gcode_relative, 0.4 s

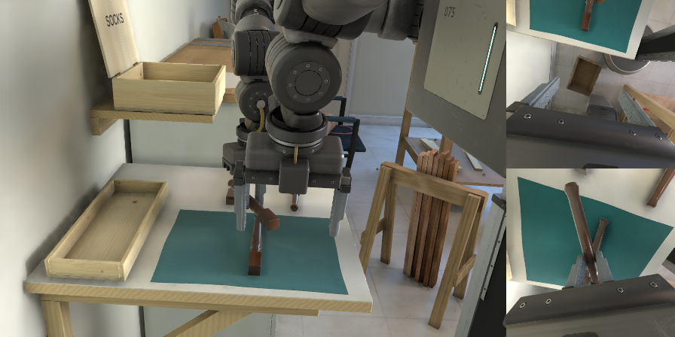R 455 -75 80, 0 0 -100, -93 -37 0, 20. L 430 202 192, -2 -17 -99, -99 12 0, 110. Base. Camera 520 701 481, -8 -92 -39, -100 7 4

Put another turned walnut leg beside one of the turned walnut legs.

T1 G91 G1 X24.8 Y33.2 Z-43.4 A-0.1 B0.0 C-23.0 S0.3
